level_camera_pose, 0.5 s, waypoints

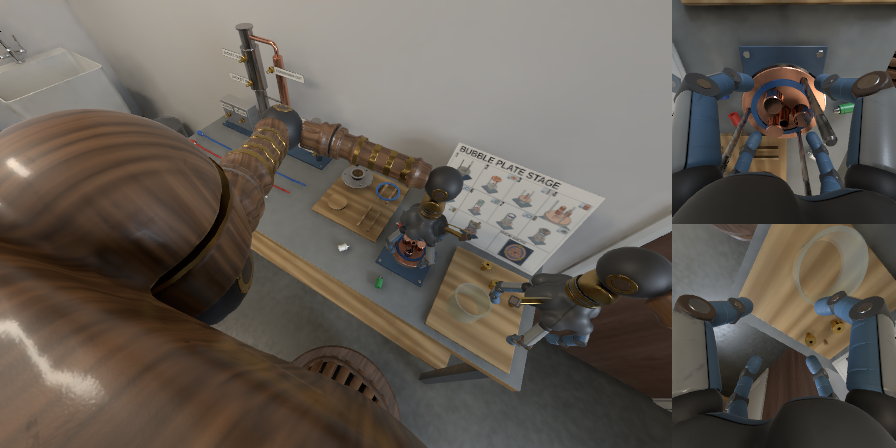R 476 650 159, 0 100 0, 68 0 73, 118, tips 0 -69 179, 68 0 179, 0 68 179, -68 0 179. L 248 695 397, 0 100 0, 20 0 -98, 116, tips 0 68 179, 67 0 179, 0 -68 179, -68 0 179. Camera 1609, 0 82 57, 100 0 0
R619663290500600500568500573118t500500500i500500500m500500500r500500500 L562674349500600500520500402116t500500500i500500500m500500500r500500500

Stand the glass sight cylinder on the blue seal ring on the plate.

L561639353500600500520500402118t500501500m500499500
